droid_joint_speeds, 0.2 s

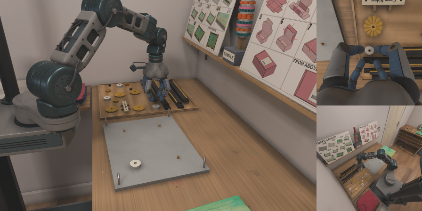R joints 55 -94 40 81 0 60 -5, 511 151 71, -1 0 -100, 72 70 -1, 44, tips 0 -31 157, 32 0 158, 0 31 157, -31 0 157. Torso joints 557. Base. Camera 279 -845 520, 21 87 -44, 97 -24 1

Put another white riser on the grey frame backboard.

[-0.04, 0.03, 0.13, 0.02, 0.00, -0.15, 0.01, 0.73, 0.000, 0.000, 0.000, 0.000, 0.000, 0.000, 0.000, 0.000, 0.000, 0.000, 0.000, 0.000, 0.000, 0.000, 0.000, 0.00]
